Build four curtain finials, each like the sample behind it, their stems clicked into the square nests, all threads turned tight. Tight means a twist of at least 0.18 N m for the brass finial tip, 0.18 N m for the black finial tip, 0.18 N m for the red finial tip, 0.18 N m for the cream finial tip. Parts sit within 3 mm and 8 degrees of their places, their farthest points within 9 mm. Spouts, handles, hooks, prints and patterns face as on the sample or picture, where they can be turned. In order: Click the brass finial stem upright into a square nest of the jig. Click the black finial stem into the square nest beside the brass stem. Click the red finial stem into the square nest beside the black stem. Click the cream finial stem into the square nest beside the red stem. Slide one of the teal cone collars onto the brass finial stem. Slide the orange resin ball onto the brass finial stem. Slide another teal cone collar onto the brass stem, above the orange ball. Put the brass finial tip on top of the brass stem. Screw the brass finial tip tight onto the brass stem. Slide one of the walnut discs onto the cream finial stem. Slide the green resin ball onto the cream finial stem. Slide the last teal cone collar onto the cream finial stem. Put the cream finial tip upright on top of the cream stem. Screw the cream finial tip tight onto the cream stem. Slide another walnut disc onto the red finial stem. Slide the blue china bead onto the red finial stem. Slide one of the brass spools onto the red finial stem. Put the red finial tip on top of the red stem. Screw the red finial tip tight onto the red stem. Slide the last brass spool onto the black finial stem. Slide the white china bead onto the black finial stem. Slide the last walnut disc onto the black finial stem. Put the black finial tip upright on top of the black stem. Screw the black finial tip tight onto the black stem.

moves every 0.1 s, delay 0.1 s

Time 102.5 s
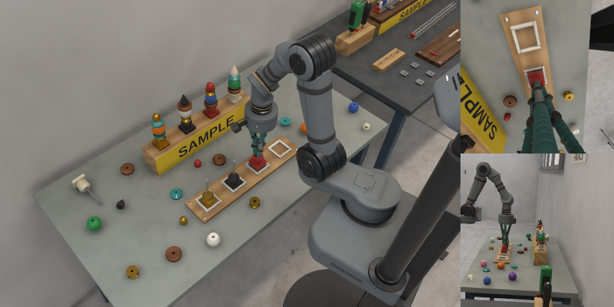C549 R520770486500600500595499470005e543651456

hold
hold
hold
hold
hold
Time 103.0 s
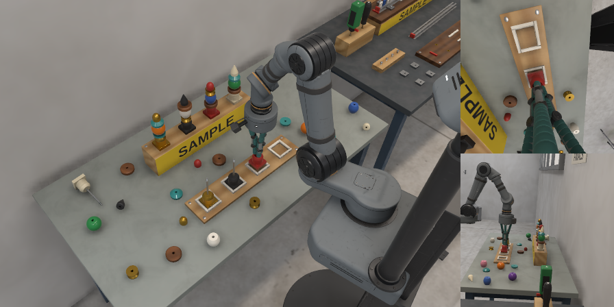C549 R520770486500600500595500470005e543651456

R501500500
R501503500501499501500
R501505499
R501505499
R500504500
